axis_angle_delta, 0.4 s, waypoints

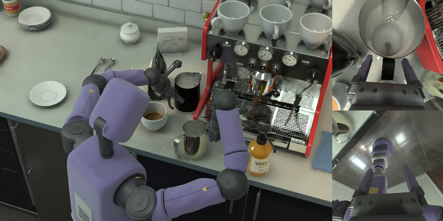R 334 -148 313, 0 0 -100, 0 -100 0, 68. L 533 283 84, 57 -5 -82, -6 -100 2, 68. Camera -470 -862 1521, 45 54 -71, 76 -65 -1

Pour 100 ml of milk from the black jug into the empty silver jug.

right position: 0.0 0.0 0.0; rotation: 0.65 -0.76 -0.01 0.1
left position: -0.5 0.1 0.6; gripper: 6.8
